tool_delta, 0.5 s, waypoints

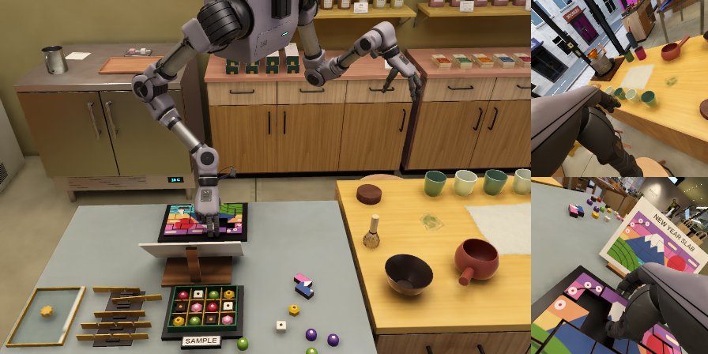R -174 921 1044, 1 100 0, 2 0 -100, 45, tips 14 16 124, 23 77 126, 5 77 125, -12 43 56, -28 40 51. L 485 642 1454, 0 100 0, -83 0 56, 96, tips 15 12 123, 26 -105 124, 5 -106 125, -16 -106 122, -40 -102 103. Base. Camera 953, -1 57 82, 100 1 0

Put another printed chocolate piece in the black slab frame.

R500500502500500500485t501508499i500495500m500495499r500500500l500500500 B500500500
